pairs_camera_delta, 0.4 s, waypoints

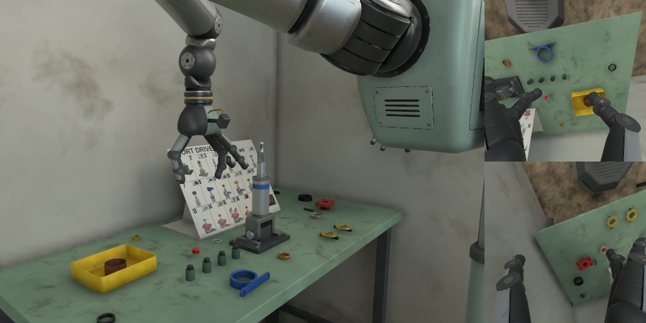R 541 -50 1348, -11 99 11, -82 -3 -58, 126, tips 0 -76 145, 23 102 130, 0 74 147, -23 102 130. L -90 26 822, 1 99 16, -80 10 -59, 74, tips 0 47 145, 23 -102 129, 0 -45 147, -23 -100 132. Base. Camera 423, 0 -99 -16

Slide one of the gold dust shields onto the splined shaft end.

R: position x=-69 y=+103 z=-59 rotation rx=-8.8 ry=-2.5 rz=+10.5 thumb thumb_x=+0 thumb_y=+1 thumb_z=+0 index index_x=+0 index_y=+1 index_z=-1 ring ring_x=+0 ring_y=+1 ring_z=-1 | L: position x=+0 y=+0 z=+0 grip=+1 thumb thumb_x=+0 thumb_y=+0 thumb_z=+0 index index_x=+0 index_y=+0 index_z=+0 middle middle_x=+0 middle_y=-1 middle_z=+0 ring ring_x=+0 ring_y=-3 ring_z=-3 | base forward=+0 left=+0 turn_left=+0.0
